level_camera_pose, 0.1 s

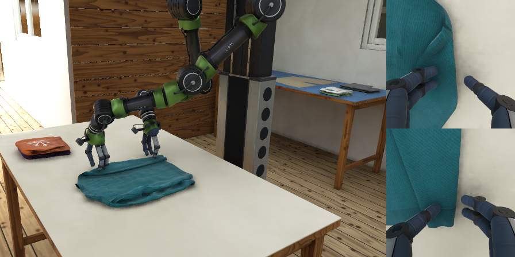R -162 579 1475, 5 100 -5, -55 7 83, 34, tips 0 -26 146, 12 25 147, -12 25 147. L -364 579 1332, 4 100 -5, -76 6 65, 42, tips 0 30 145, 12 -29 146, -12 -29 146. Base. Camera 609, 1 30 95, 100 -3 0
R460645619505600495445507583034t500500500i500500500m500500500 L409645583504600495424506565042t500500500i500500500m500500500 B500500500

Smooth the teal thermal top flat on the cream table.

Rt500500499 L409645583505600495424507565043
